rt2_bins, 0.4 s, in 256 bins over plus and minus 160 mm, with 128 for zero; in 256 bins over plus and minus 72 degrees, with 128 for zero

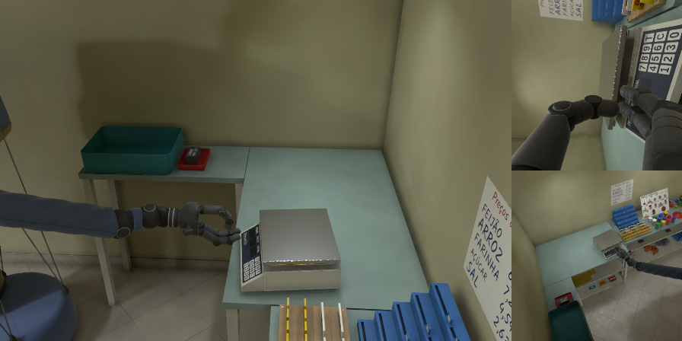R 1130 -349 174, 99 10 -11, -11 -1 -99, 6, tips 0 19 148, 15 47 177, -15 47 177. Base. Camera 1285 -1570 1048, -6 87 -49, 100 7 -1

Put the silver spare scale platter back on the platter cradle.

0 123 128 172 127 145 128 72 128 85 132 128 155 128 128 155 128 128 128 128
